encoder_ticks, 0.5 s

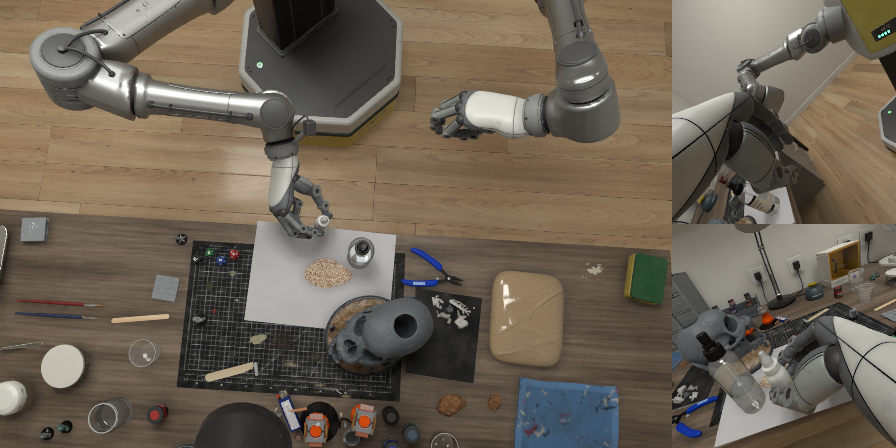R joints 17 105 -16 136 -145 71 -23, 537 -451 94, 78 20 -59, 27 -96 3, 21, tips 15 31 134, 26 68 135, 6 69 135, -11 47 60. L joints 98 8 -35 44 123 -105 -75, 586 -176 221, -17 -27 -95, 80 52 -29, 29, tips 15 -28 134, 25 -74 135, 7 -73 135, -11 -43 71. Torso joints 467. Camera 703 -558 1111, -14 12 -98, 66 75 0
2236,3242,1861,3591,402,2853,1787,21,15,31,134,26,68,135,6,69,135,-11,47,60,3164,2137,1653,2547,3442,848,1196,29,15,-28,134,25,-74,135,7,-73,135,-11,-43,71,467

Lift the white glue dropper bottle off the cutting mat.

2353,3149,1844,3566,576,2666,1452,7,16,45,130,25,62,133,7,63,132,-11,46,61,3161,2161,1579,2571,3511,882,1187,30,15,-27,134,25,-73,135,7,-74,135,-11,-43,72,462
